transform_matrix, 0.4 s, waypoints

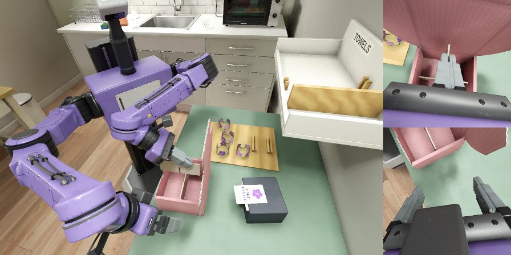R 615 -179 948, -9 42 -90, 87 47 14, 94. L 520 -29 939, 55 53 -65, 69 -72 -1, 2. Base. Camera 838 -204 1418, -62 39 -68, 58 82 -6
right matrix: -0.485 0.870 -0.086 0.615 0.775 0.473 0.419 -0.179 0.405 0.137 -0.904 0.948; gripper: 0.094
left matrix: 0.474 0.690 0.548 0.520 0.441 -0.724 0.531 -0.029 0.763 -0.010 -0.647 0.939; gripper: 0.002
base: 0.000 0.000 0.000

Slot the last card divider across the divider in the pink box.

right matrix: -0.486 0.870 -0.086 0.615 0.775 0.474 0.419 -0.178 0.405 0.137 -0.904 0.949
left matrix: 0.461 0.699 0.546 0.532 0.447 -0.715 0.538 -0.024 0.766 -0.003 -0.642 0.903; gripper: 0.000
